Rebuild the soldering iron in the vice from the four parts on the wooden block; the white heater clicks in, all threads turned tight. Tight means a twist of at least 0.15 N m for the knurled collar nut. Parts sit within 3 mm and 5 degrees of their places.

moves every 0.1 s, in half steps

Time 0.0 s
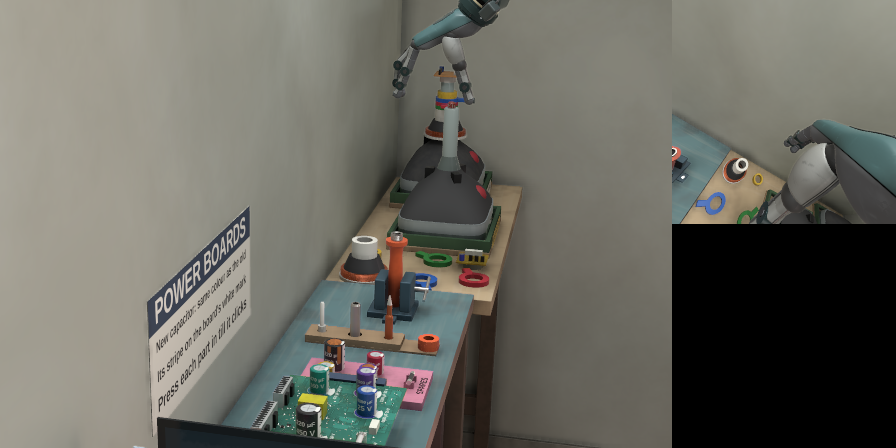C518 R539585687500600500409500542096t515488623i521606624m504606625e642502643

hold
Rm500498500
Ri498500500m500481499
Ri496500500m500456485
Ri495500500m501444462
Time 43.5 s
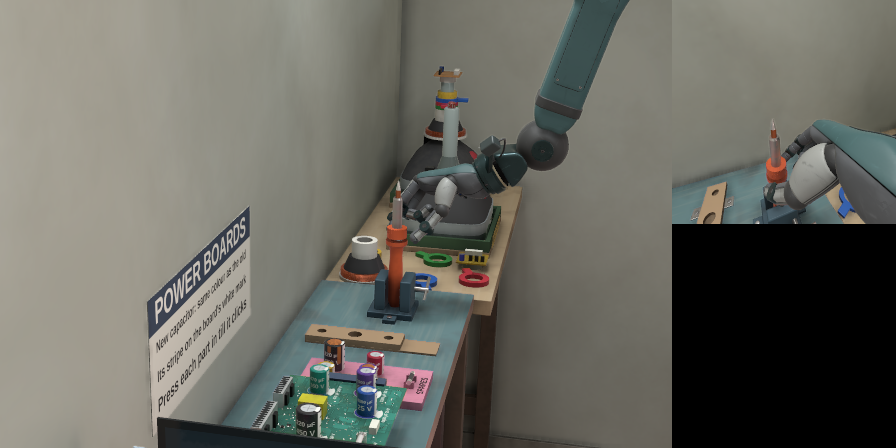C518 R529629650444572460437494577021t515524625i514576626m506543573e611514644

R522500496i501492499
R488500526501506498500i501490499
R454502555501510498500i501490499
R464502535i500497500
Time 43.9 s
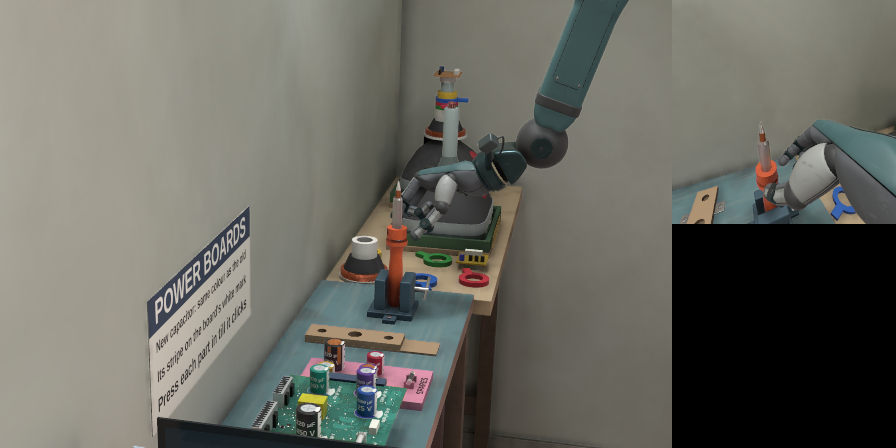C518 R526629655443573462440495580018t515523625i515568625m506543573e610514646

R492500500500500500500i500502500m500500501
R494500479500496500500t502506499i500503500
R486502477500494500500t503505499i500503500
R480502483
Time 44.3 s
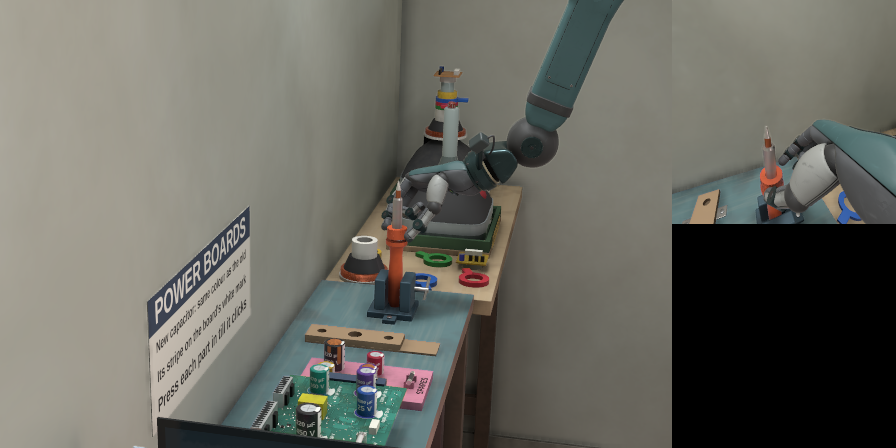C518 R524629652444573460438495578021t513520624i515570625m506543574e609515645

R479500487499496502500t504506499
R496500478501494502500
R518500470500494500500t503508499
R526500485500498500500t501503500
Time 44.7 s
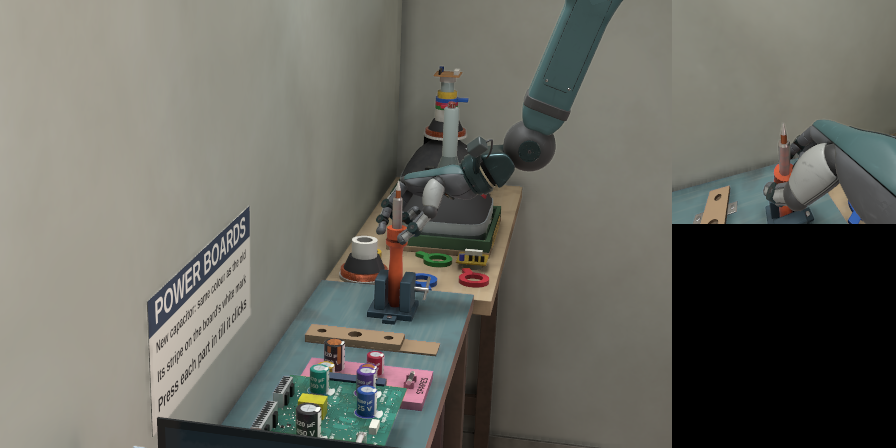C518 R524630648445573459435495576017t517525624i515570625m506543574e609515644

R521498506500502500500t499499501
R524500516500504500500t498497501
R530500511500504500500i500495499
R529500500i500493499
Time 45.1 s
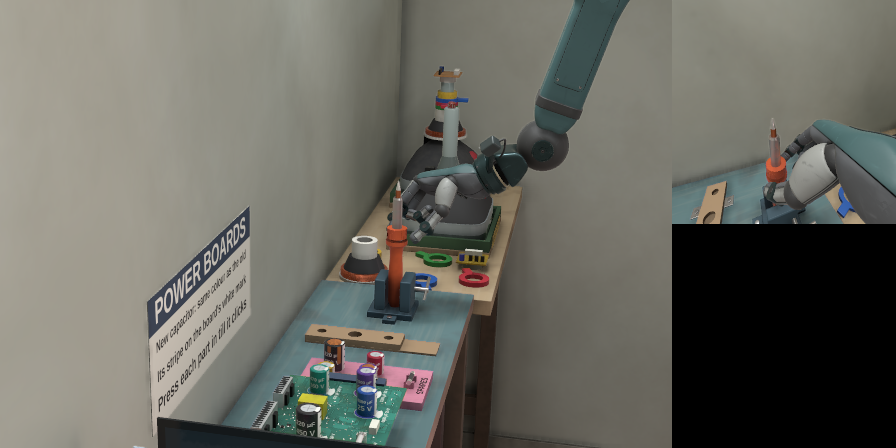C518 R529629650444573460437494577021t516524624i515576626m506543574e611514644

R526500491500500500500i500492499
R516500490500498500500i501491499
Ri502491499
Ri502490499
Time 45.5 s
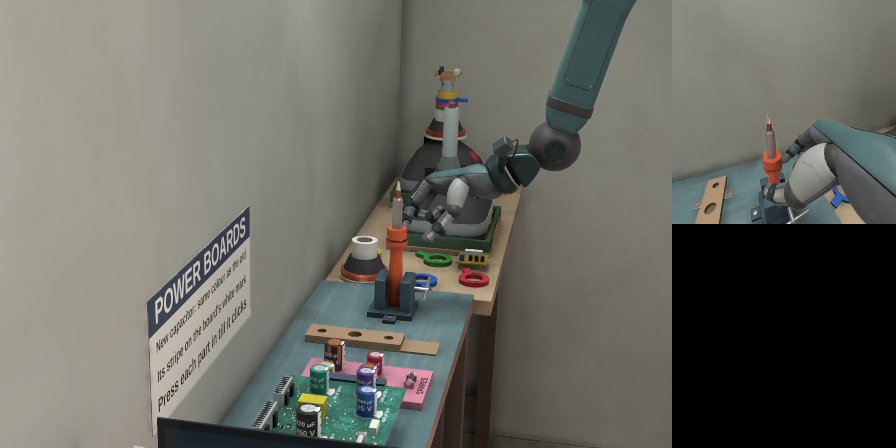C518 R532629649444573460437495577021t515523625i514575626m506543574e612513644

Ri502489499
R496500501500500500500i502488499
R470502529500506500500
R448502553500510500500i502490498
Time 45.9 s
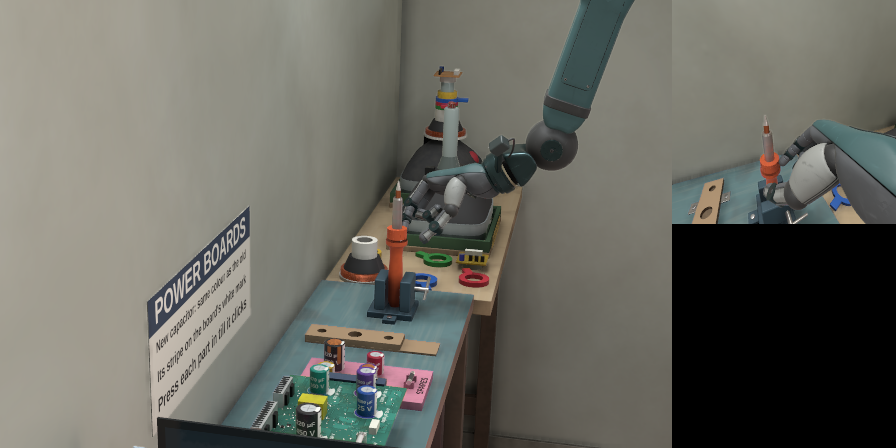C518 R531629650444573460438495578018t515523625i515569625m506543573e611513645

R463502533i501498499
R492500498500498500500i500505501
R494500479500496500500i499507501
R486502477500494500500t503503500i499506501
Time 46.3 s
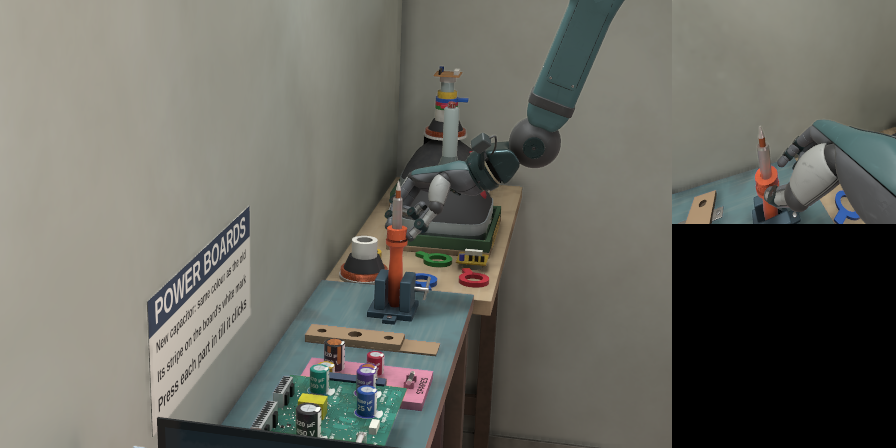C518 R525629654444573461439495579020t513520625i516567625m506543574e610515646

R478502483t503504499
R477502487500496500500t504505499
R496500478500494500500t503506499i500501500
R521500471500494500500t502507499
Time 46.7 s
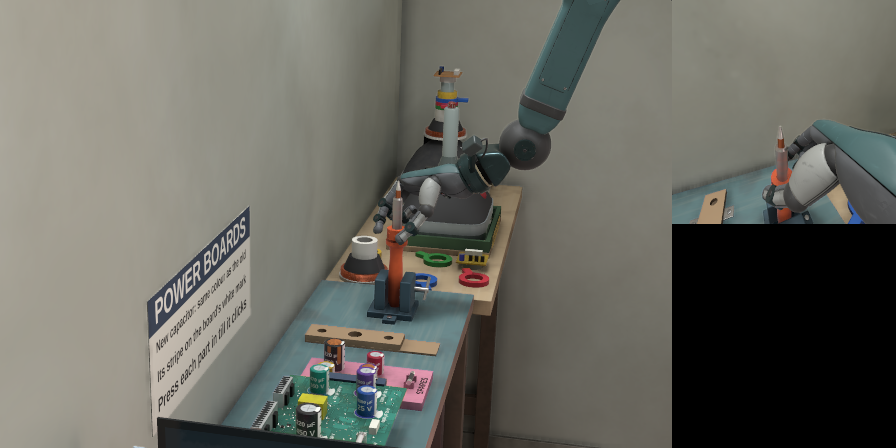C518 R522630649445573459436495577019t516523624i515570625m506543574e608515644

R527500485t500502500
R521500506499502502500t499499500
R523500515500504500500t498498501
R528500511i500495499
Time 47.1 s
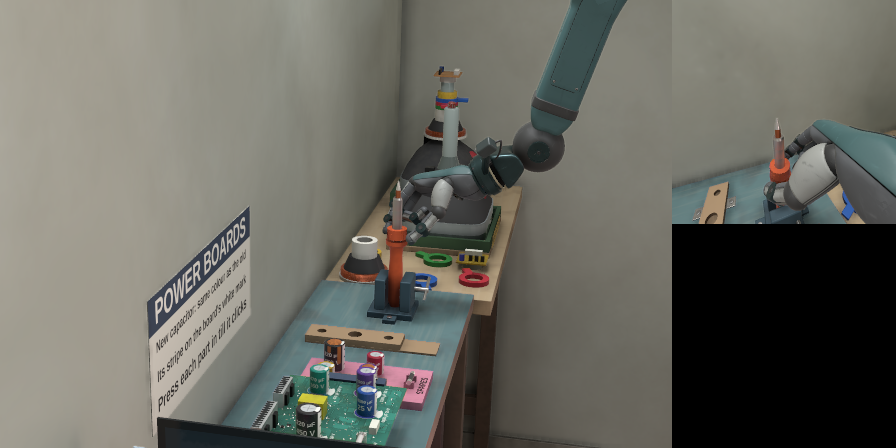C518 R527630649445573459436495577020t516524624i515575626m506543574e610514644

R531500501i500493499
R528500492
R517500491i500490499
Ri501490499
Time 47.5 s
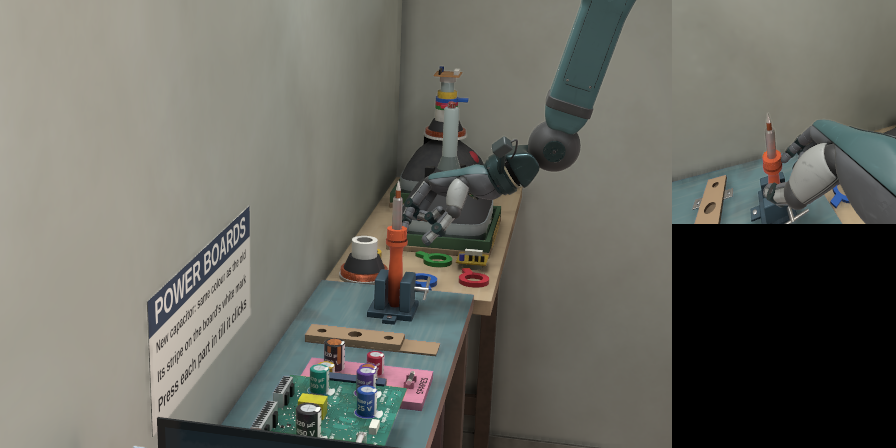C518 R532630649445573460437495577021t515523625i514575626m506543574e612513644

Ri502489499
hold
Ri502490499
R479502514500502500500i502490498
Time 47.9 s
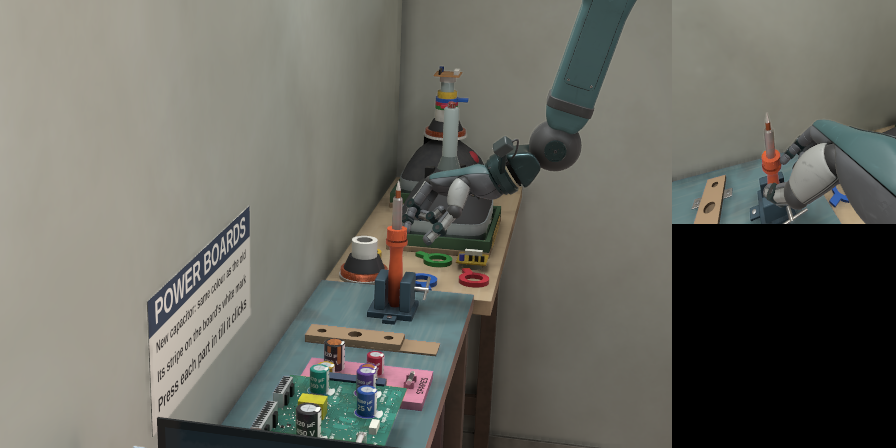C518 R533630649445573460437495578020t515523625i514573626m506543573e612513644

R452502548500510500500i502490498
R453500546
R482500511500502500500i500504501
R495498484499496502500t501503499i499507501
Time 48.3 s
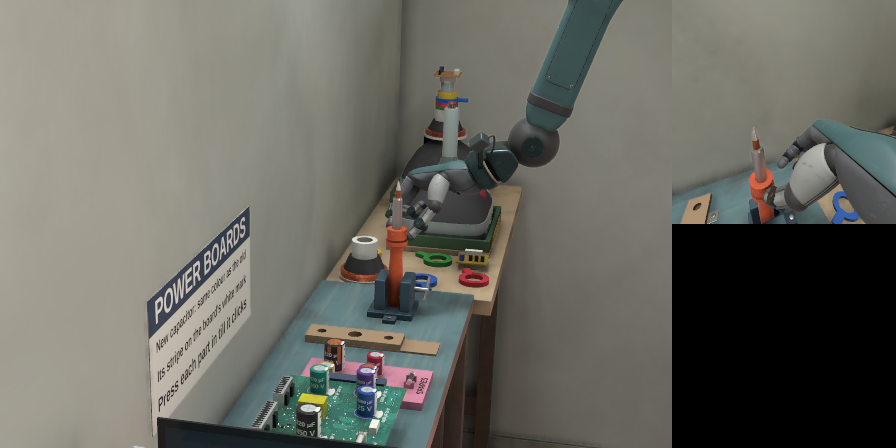C518 R526630656443573462440495580018t513520625i516564624m506543574e610515646

R491502476500494500500t503504499m500500501
R481500480500494500500
R475500486t504505500
R487500481500496500500
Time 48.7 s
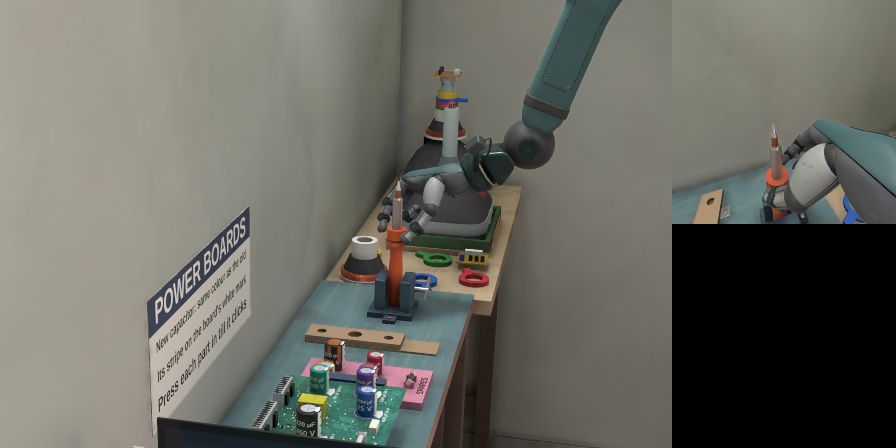C518 R523630651445573460437495578023t514519625i515570625m506543574e608515645

R511500470500494500500t503507499
R526500477
R523500501t499500500
R523502515500504500500t498498500i500498500
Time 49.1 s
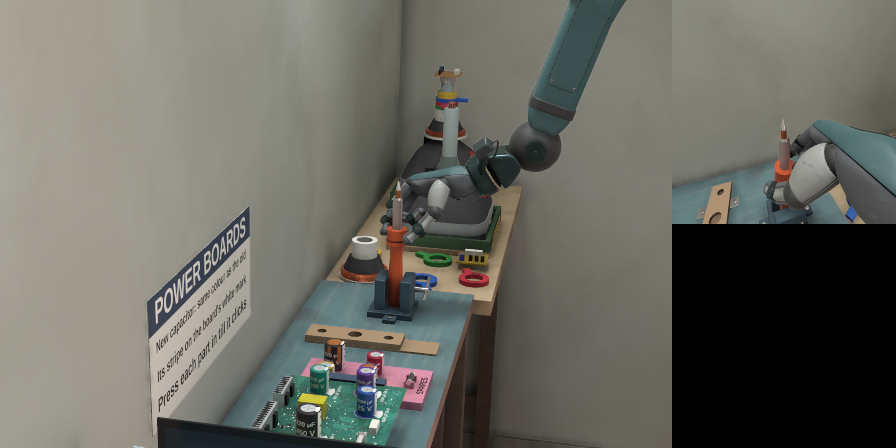C518 R525630647445573459435495576018t517526624i515574626m506543574e609514644

R528500513i500495500
R530500503500502500500i500494500
R529500494i501492499
R521500492i501490499
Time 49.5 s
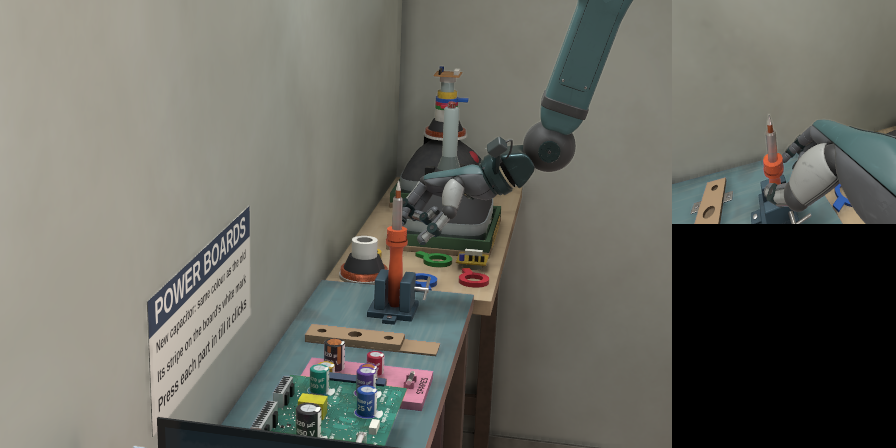C518 R531630649444573460437495577021t515524624i514576626m506543574e612513644

Ri502490499
Ri502490499
Ri502490498
hold
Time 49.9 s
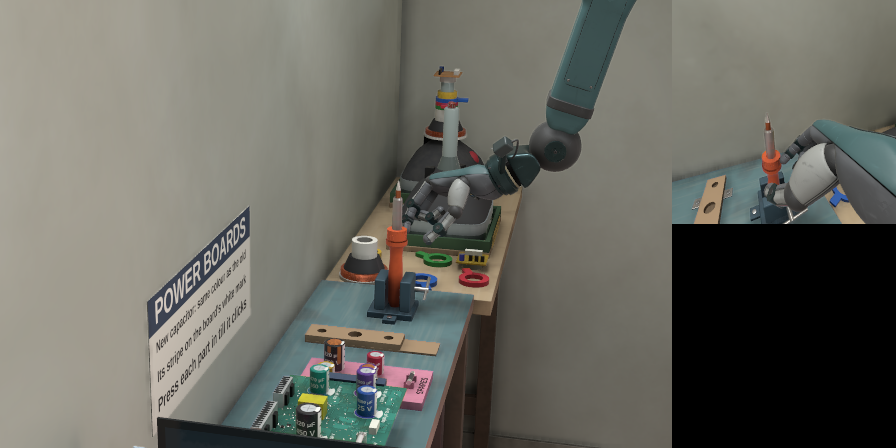C518 R533630649444573460437495578019t515524624i514572626m506543574e612513644

R489502503i502491498
R462502535500506500500i502492499
R447500551500510500500
R469502526500504500500i500502501
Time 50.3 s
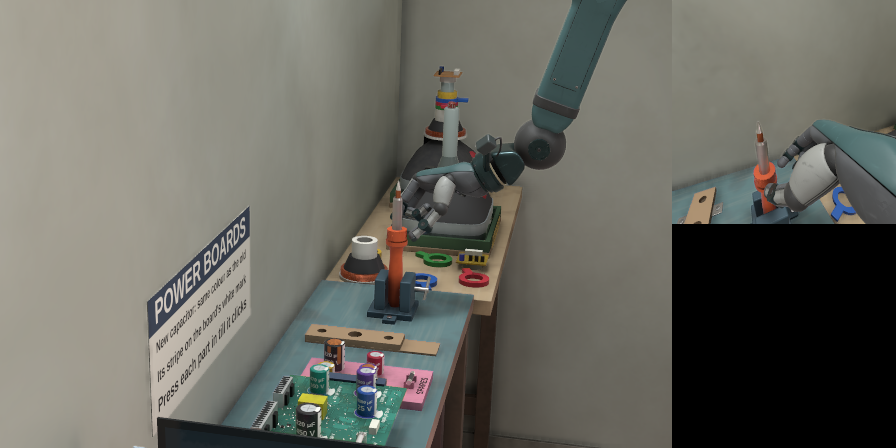C518 R526630655443573462440495580016t515522624i516564624m506543574e610515646

R494500492500498500500i499506501
R494500477502494501500t503503501i499506501
R486502479500494500500t503502501
R477502485499496502500t504503500
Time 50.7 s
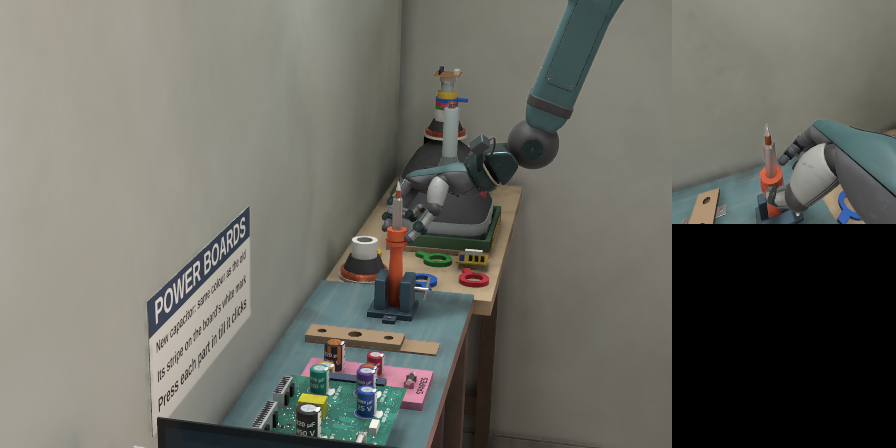C518 R525630652444573460438495578021t512521625i515570625m506543574e609515645

R477502485499496502500t505504500
R499500475500494500500
R521500473500494500500t504506500
R528500492500500500500t500501500
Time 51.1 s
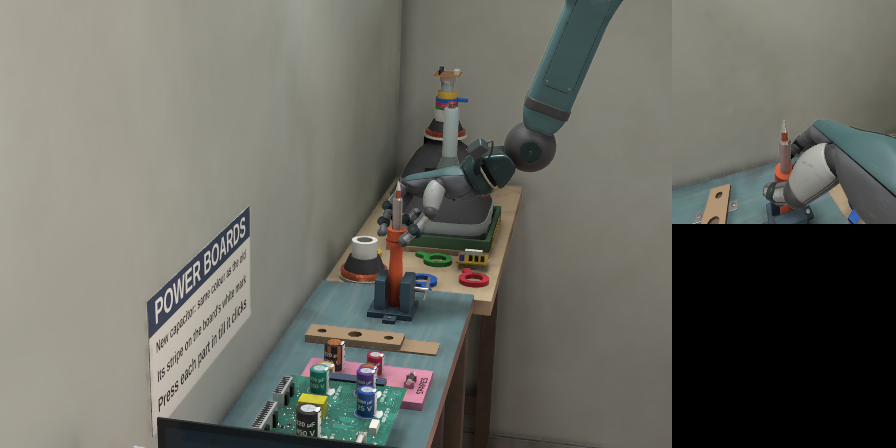C518 R524630648446573459435495576018t517524625i515571626m506543574e609515644

R522500511t499499500
R525500514500504500500t498498500
R531500509i499495499
R533500502i500492499
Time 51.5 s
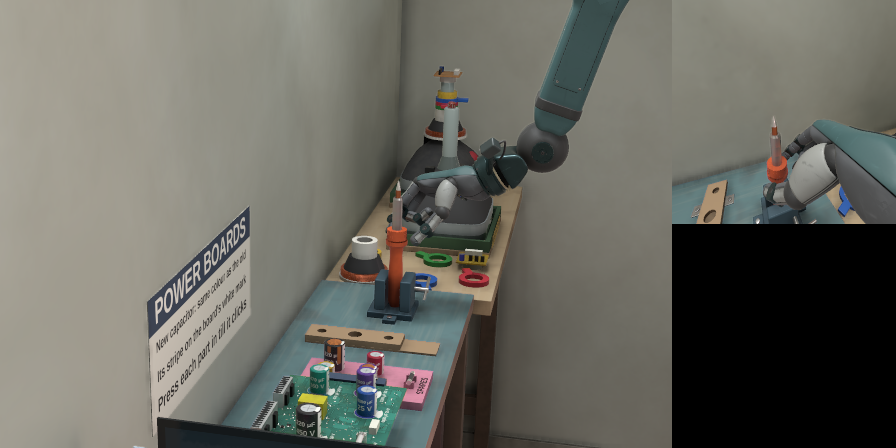C518 R529630649444573460437494577022t516523625i515578626m506543574e610514644

R520500504500502500500i500489499
R481500536500508500500i501488498
R456500556500510500500i501488498
R470500531i500498499
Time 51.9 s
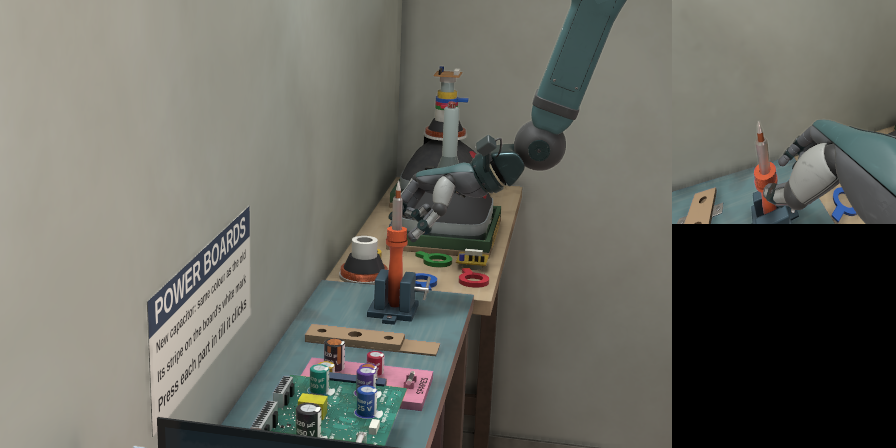C518 R526630655443573462440495580019t515521625i515567625m506543574e609515647

R495498496500498500500i500503501
R496500484t501506499
R492502485500496500500t503505500i500503501
R485502487502496499500t504504500
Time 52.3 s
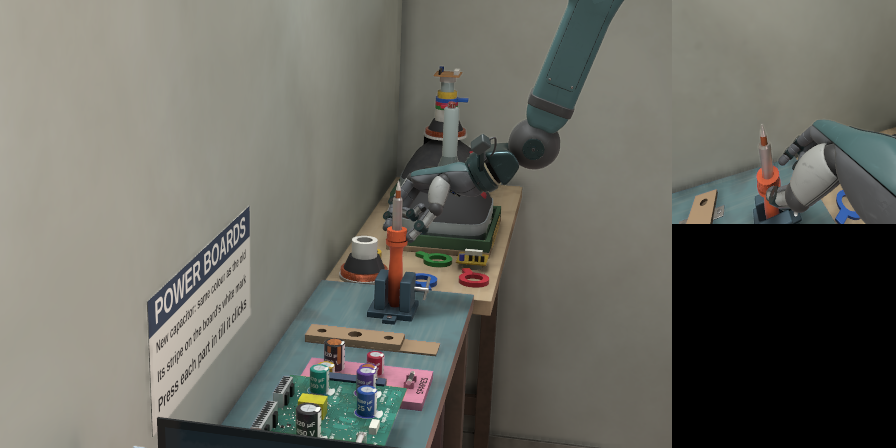C518 R525630653444573461439495579019t511523624i515570626m506543574e609515646

R481500488504494495500t506503500
R480500490509490490500t508503500
R484498491512488487500t509504500
R491498487515484486500t511505500
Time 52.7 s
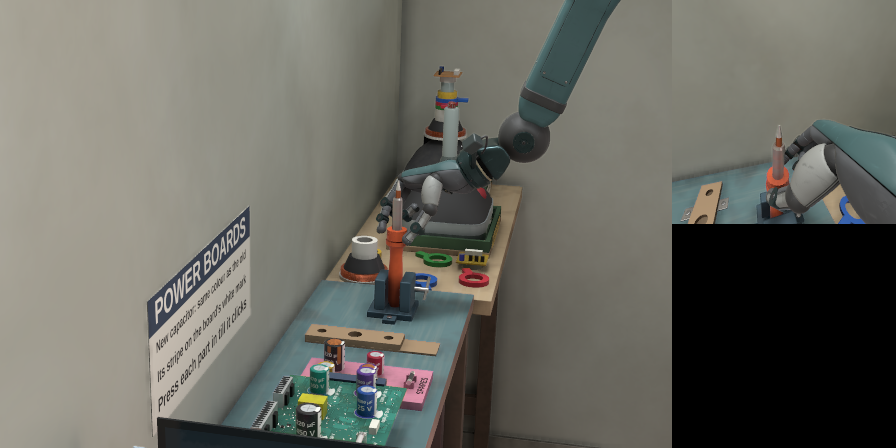C518 R523630651452579461433495574021t511521624i515570626m506543574e610514645

R498498487517482484500t510506500
R506496494517482484500t504504500
R506496502519482485500t497499500
R503498503519482485500t495497500
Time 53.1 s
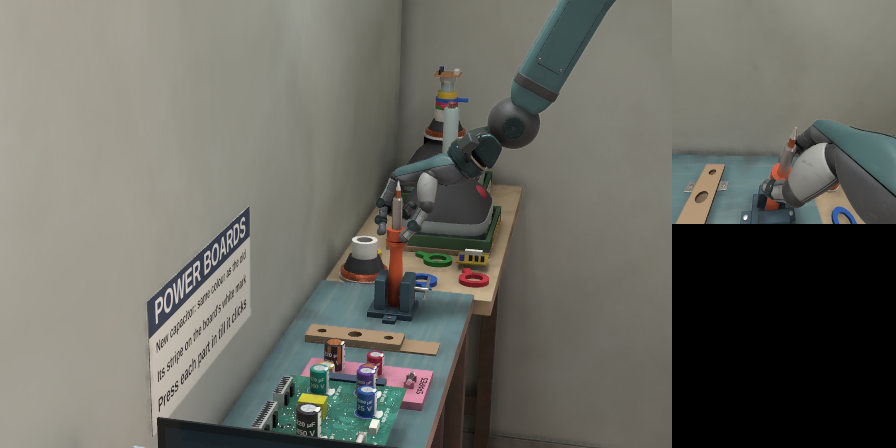C518 R524630649465587466424495565016t520526624i515570626m506543574e613512643

R501498502519480485500
R500496500519480487500
R500498500516480488500
R498500499515482492500
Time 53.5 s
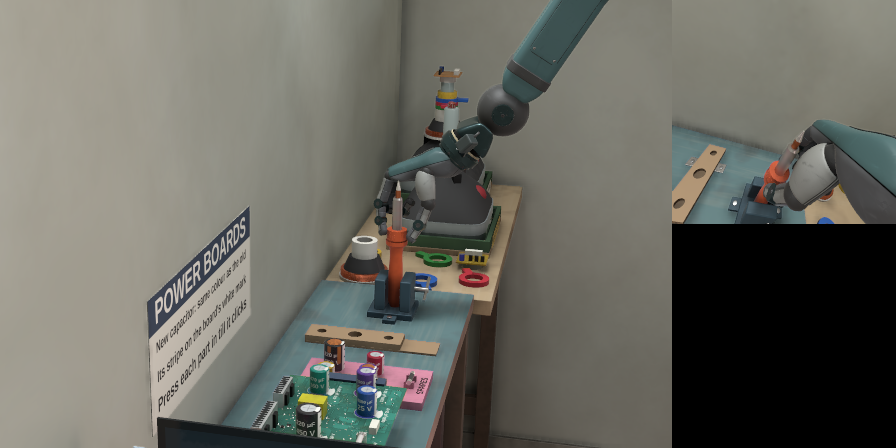C518 R525630650480595475414495550019t516523624i515570626m506543574e614512643

R499500498512486495500
hold
hold
R500500500t500502500i500497500
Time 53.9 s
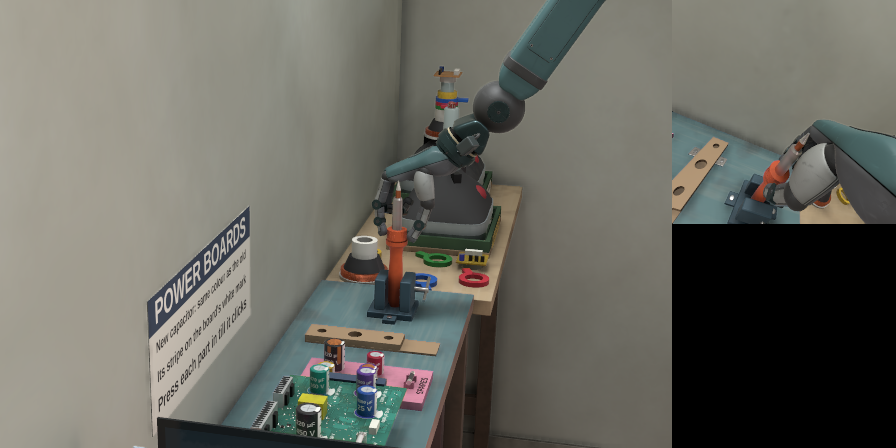C518 R525630650484596479411494545019t516523624i515570626m506543574e614512643

Rt500505500i500494500
hold
Ri500499499
R502500501496504501500t500505499i501491498
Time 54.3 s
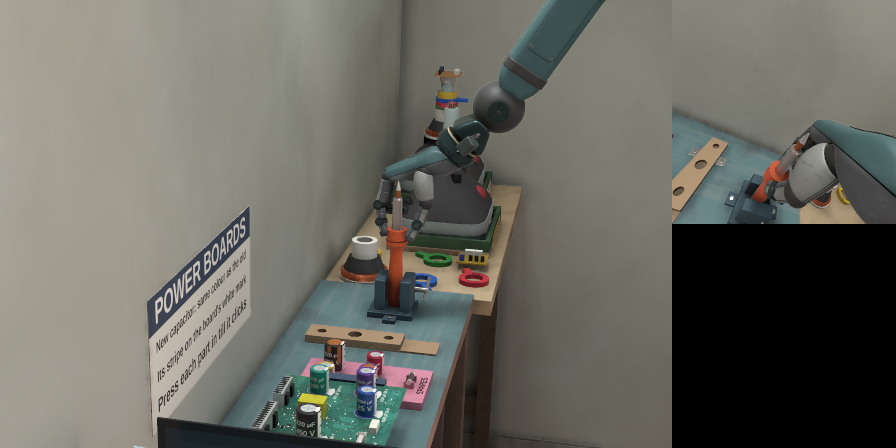C518 R525630650483596479411495545014t516526624i515568626m506543574e614512643

R502500501493508502500t501521494i503476492m500500497
R501500502488514507500t503535485i506463483
R503502503482522511500t505539482i508460479m500500497
R506502502479524514500t505539481m500500497
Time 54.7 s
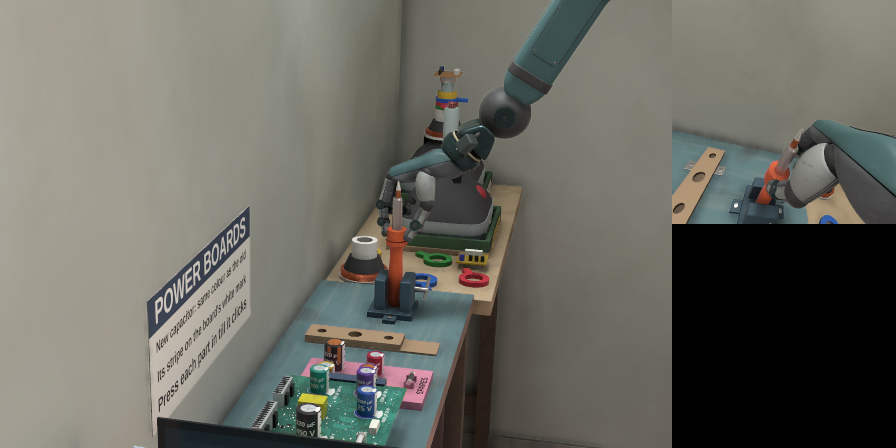C518 R525630650475592472418495557010t514529624i515565625m506543571e614512643

R505500504479524514500i508460479m500500497
R505502504478524516500t507538482m500500497
R507502504480522519500m500500497
R507504504479522521500
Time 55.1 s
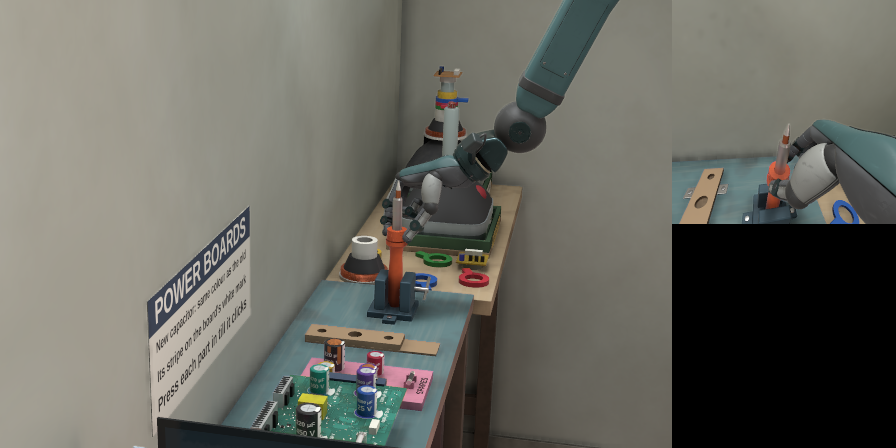C518 R525630650458583463429495570010t512530623i515566626m507543567e612513644

R507504504478520523500m500500497
R507504504480518525500
R506506506480518525500t509536483m500500497
R506506506479516527500
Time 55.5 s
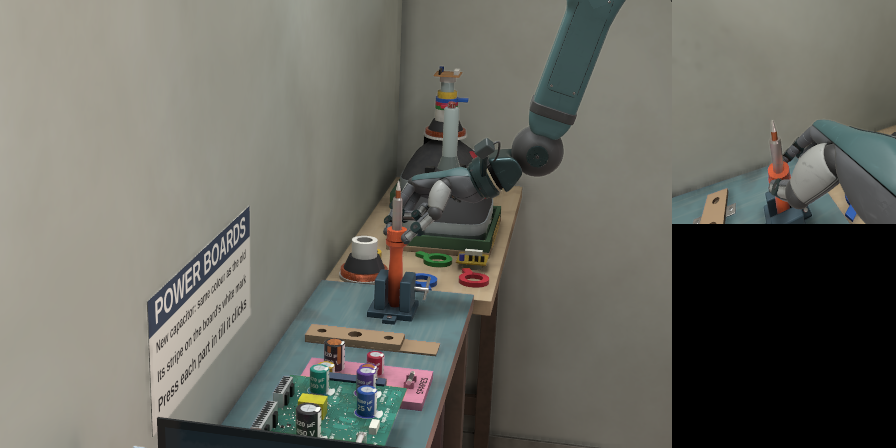C518 R525630650439567458440495580010t512530623i515566626m507543564e608516645

R505506504479514527500
R505506504482512526500t509536483m500501499
R505506506484510524500
R505504506490508520500
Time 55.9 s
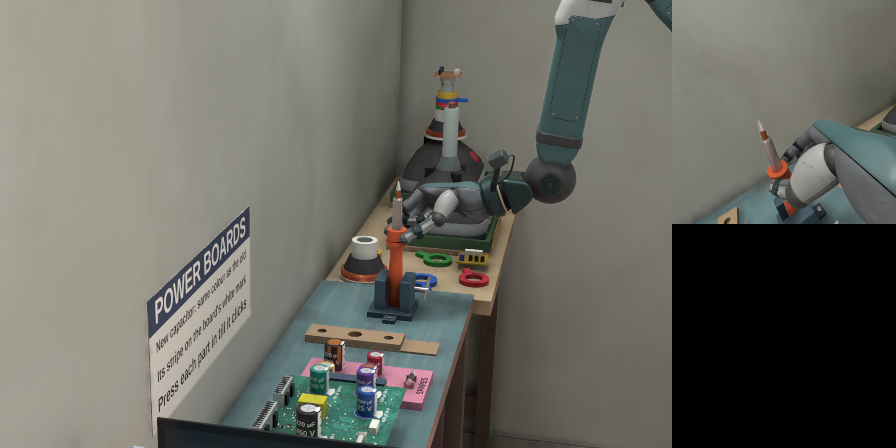C518 R525630650425549456447495585010t513531623i515567626m507544563e600522646

R503504505493504515500
R503502505
R503500505499502504500
hold
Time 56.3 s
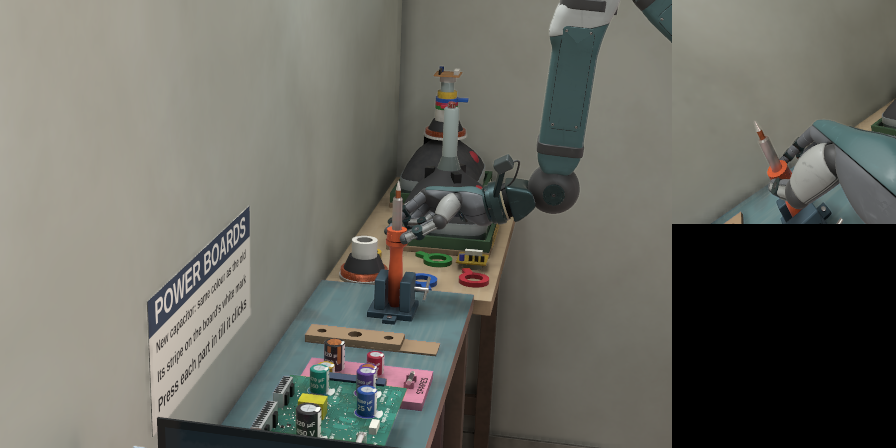C518 R525630650422544456449495586010t513531623i515567626m507544563e597524647

hold
Rt507527489i506467486
R501498504501500498500t503510497i502488497
R501498504504500493500t500499500i500501500
R498498506510496486500t500497500i500503500
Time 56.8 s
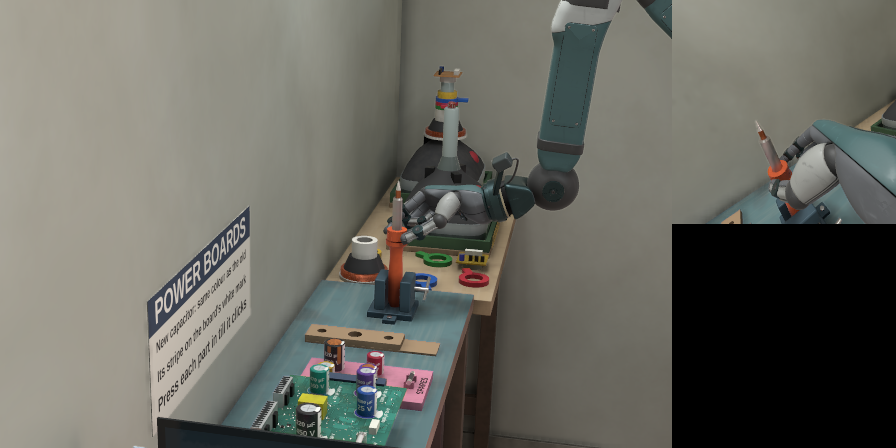C518 R526630650424548456448495585012t512530623i515569626m507544563e598523646

R496496505515494479500t501495500i500504499
R497496503519490472500t502492501i500505499m500499505
R496494501521488471500t502492501i500502499m500500506
R496494501521486471500t502495501m500501507
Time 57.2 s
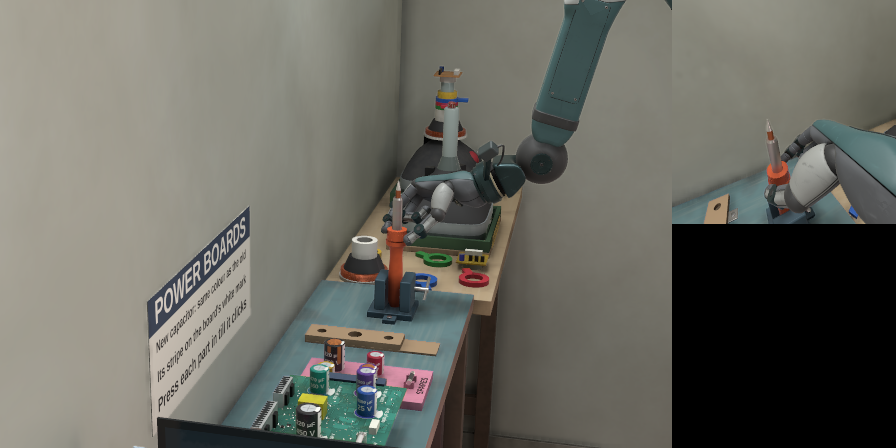C518 R525630650439567458440495580022t514522624i515573625m507544568e606517645

R496494501523484473500t501499501m500500506
R494494500523480473500i500499500m500499505
R494494498522480475500
R494496498523478478500
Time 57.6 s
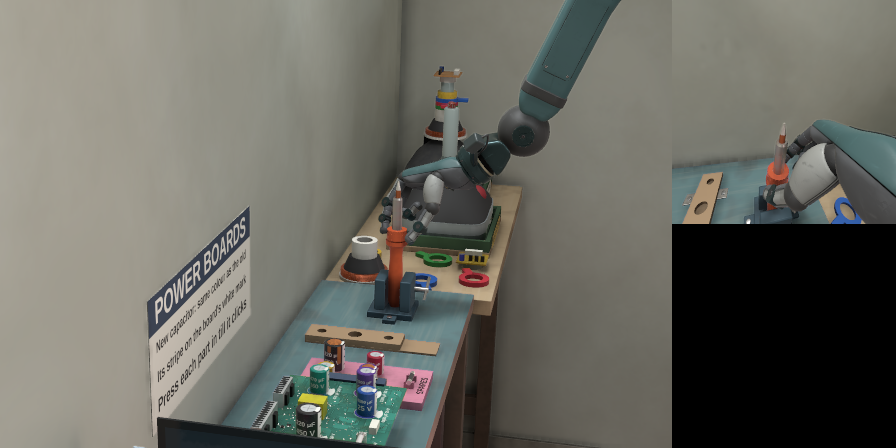C518 R525630650459584464428495570021t515521625i515572625m507543573e612513644

R496496499523476480500
R497496497522476482500
R495496496524474482500
R494498498524474484500
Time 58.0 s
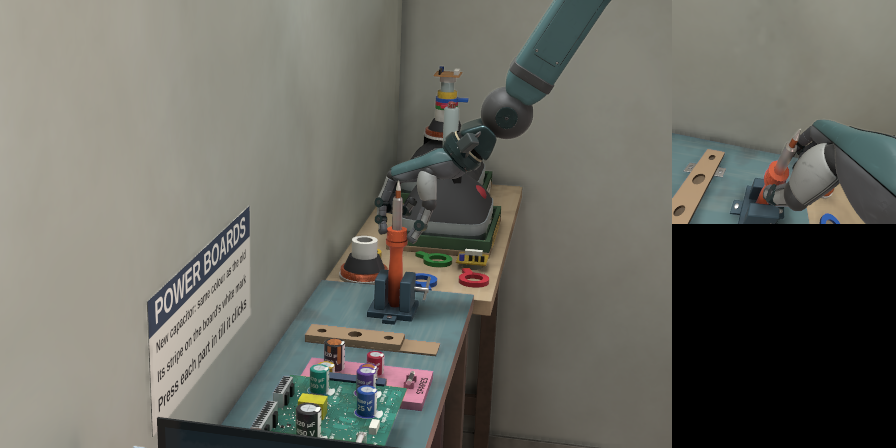C518 R525630650477594473416495554021t515522625i515572625m507543574e614512643

R496500499518478489500
R499500498512484493500
hold
R498498499502498499500
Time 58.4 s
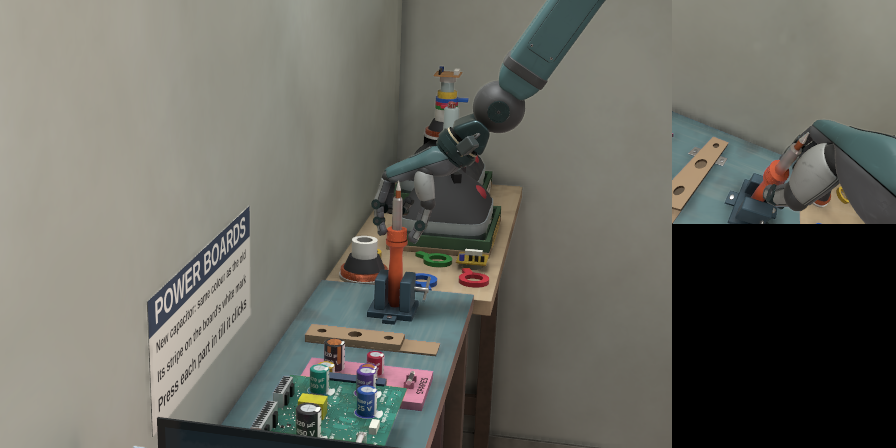C518 R525630650484596479411495545021t515522625i515572625m507543574e614512643

hold
R500500500500500500500
Rt500505500i500496500
hold
R501502498t500505500i500496500
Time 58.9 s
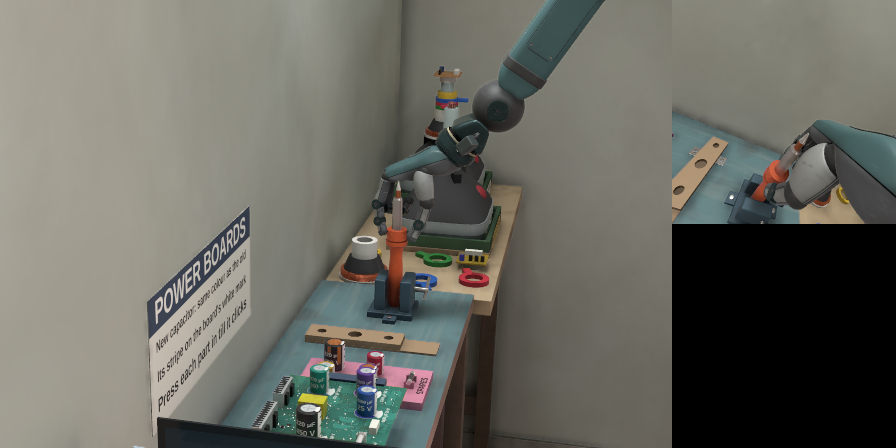C518 R525630650484597479411495545017t515525625i515570625m507543574e614512643

Rt500505500i500496500
Rt500505500i500496500
R500500500497504503500t501506499i501494499
R502500501493510504500t502522493i503479493m500501498
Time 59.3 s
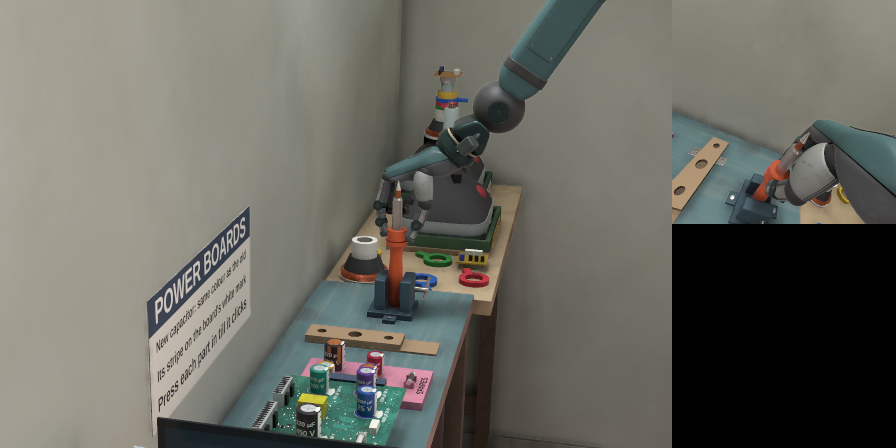C518 R525630650483596479411495546013t515528625i515568626m507543574e614512643

R501500502488516507500t504536484i506466485m500500497
R503502503483520509500t506539481i507462481m500500497
R503500503479524513500t507540480i507461480m500500497
R505502506478524516500t508539481m500500497
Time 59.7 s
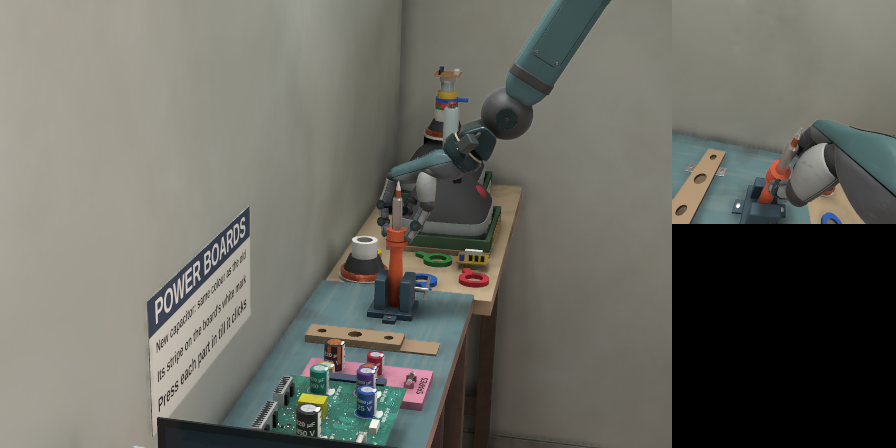C518 R525630650473592470419495558010t511531624i516567625m507543570e614512643

R505502506480524519500m500500497
R505502506480522519500t511538481m500500497
R506502506479522521500
R506504508478522523500m500500497
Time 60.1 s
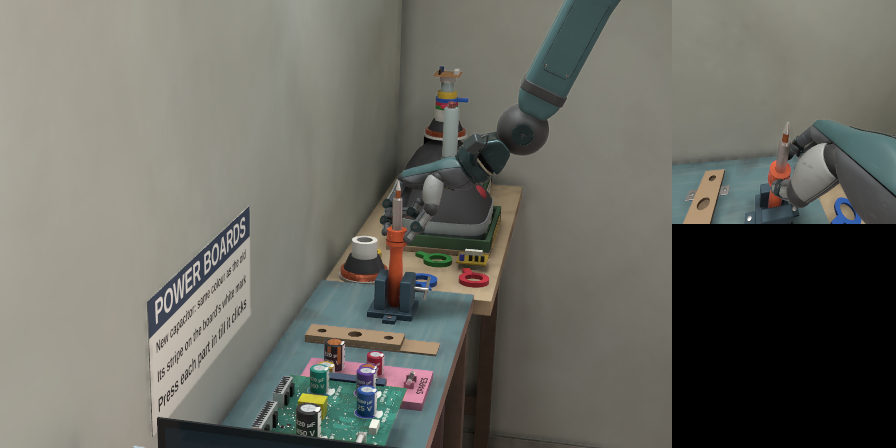C518 R525630649456581462430495571009t509532623i517568626m507544567e612513644

R504504507480520525500
R504504507479518527500t514536482m500501497
R506506508481516528500
R507506511481514528500
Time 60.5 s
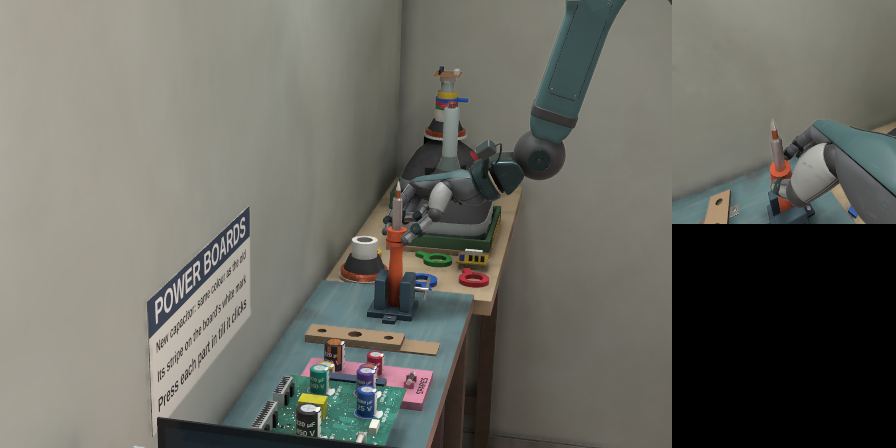C518 R525630649437565457441495580009t511533623i517569626m507544563e606517645

R506506508481512528500t513530487i505464484m500501499
R506504508484510526500t513528488i504465485
R505504510488508519500t513532485i506462482
R507504511492506512500t513535483i508459480
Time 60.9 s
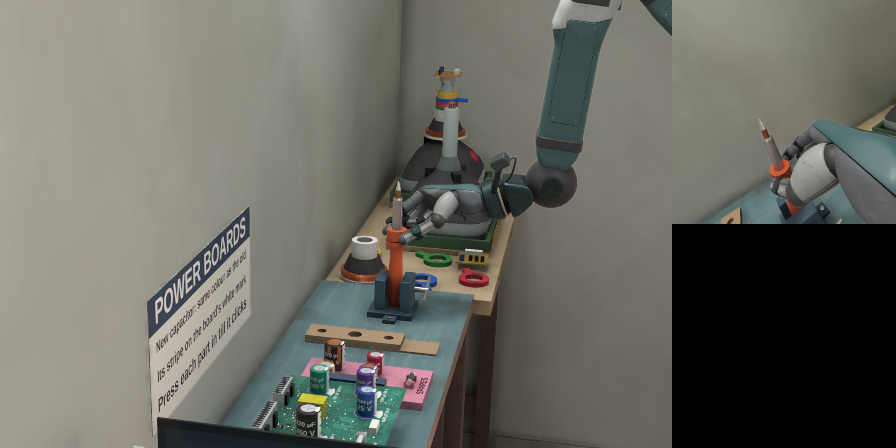C518 R525630649425549456447495585010t512533623i515569626m507545562e598523646

R506502508496504507500i508458479
R502500507
hold
hold
Rt506519493i503477492
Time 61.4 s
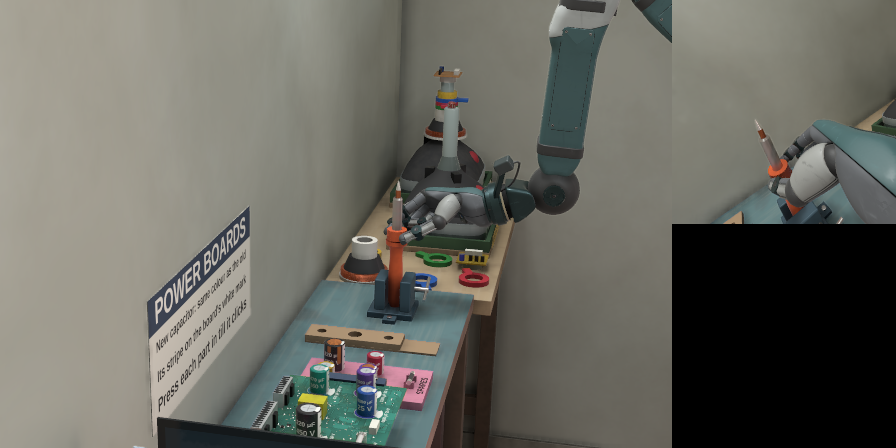C518 R525631649422544456448495585010t514532623i515568626m507545562e597525647

R502496507t499500500i500499500
R507494511501502496500t500498500i500502500
R515492513504502493500t501497500i500504500
R524482518508500486500t502489500i500510499m500499503
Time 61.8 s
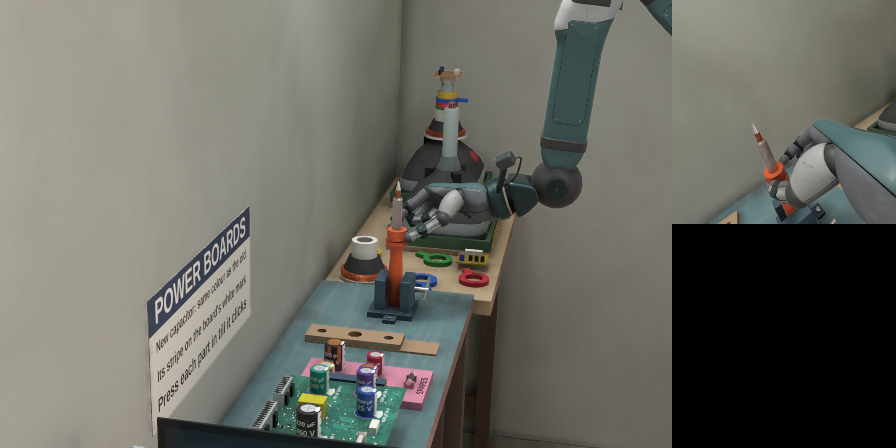C518 R528629651424548457449495586015t513528623i515572626m507545562e599523647

R532472520512500481500t502486500i500510499m500499506
R537458522516498474500t502489501i501505500
R537444524519494470500m500500506
R533430521522492469500m499500506
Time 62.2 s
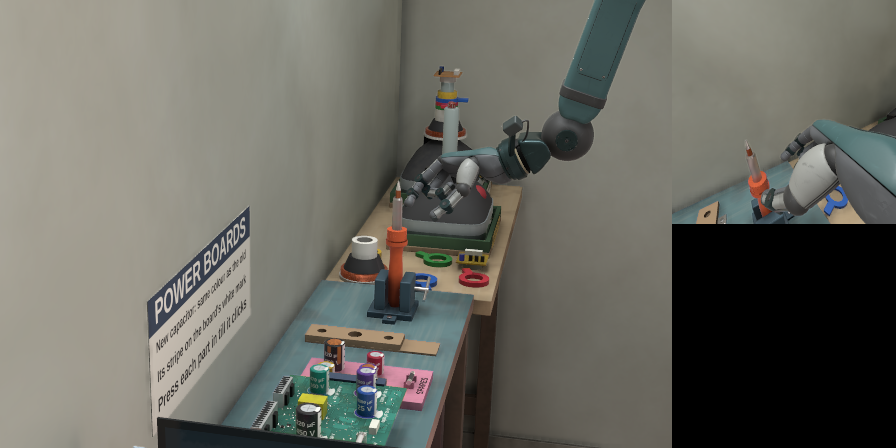C518 R536620656436567462445495583031t515516624i515579626m507544570e618510645

R526424516521488471500i500499500
R521428513518488474500m500499503
R517440512515490479500
R512456510510492486500m500500501
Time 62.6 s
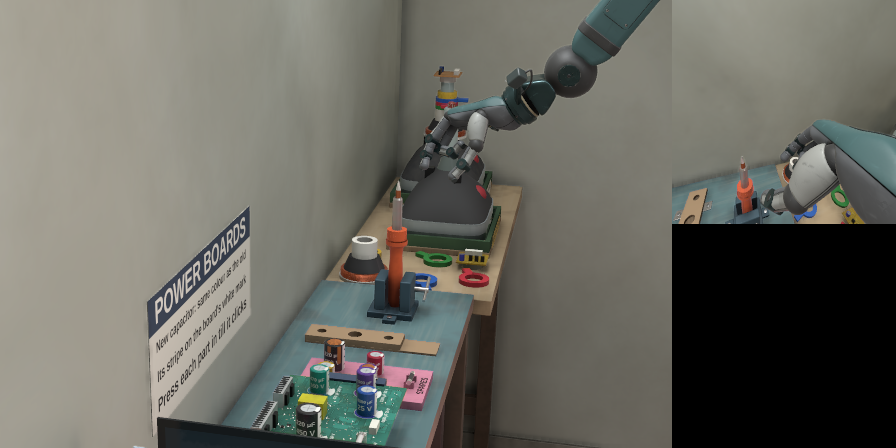C518 R541606659451581467438494578030t515516624i515578626m506543574e642502640

R509472505507494492500
R503484503504498495500
R501490502501498496500
hold
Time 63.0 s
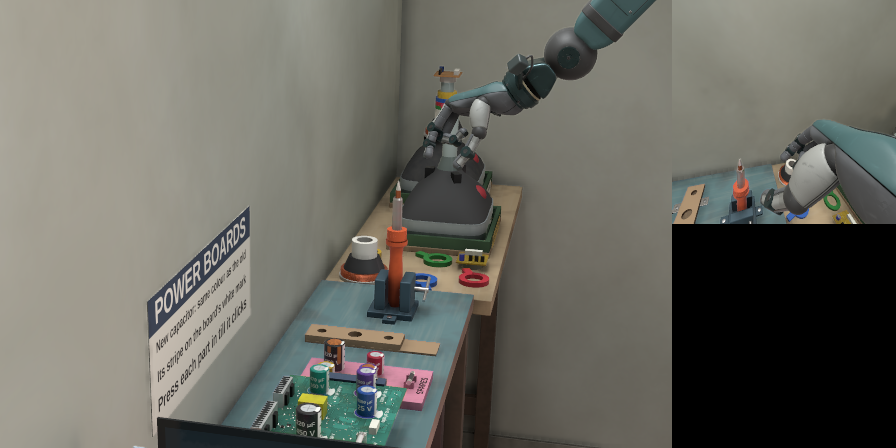C518 R542603659455584468436495577030t515516624i515578626m506544574e647501639

hold
hold
hold
hold
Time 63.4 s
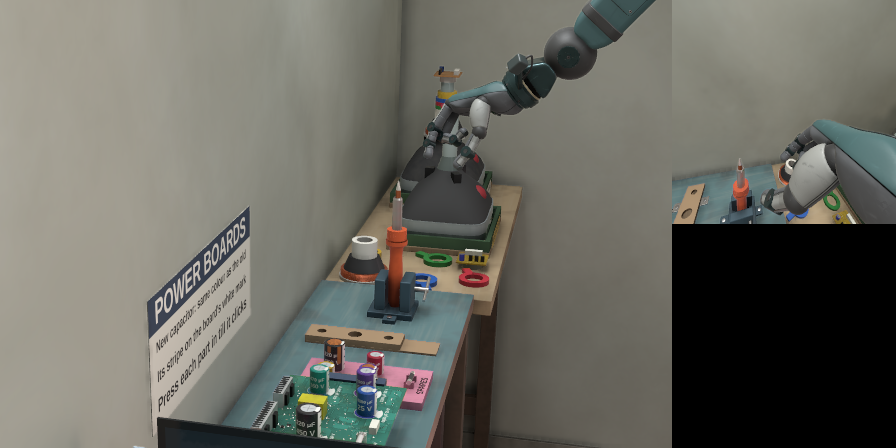C518 R542603659455584468436495577030t515516624i515578626m506544574e647501639

hold
hold
hold
hold
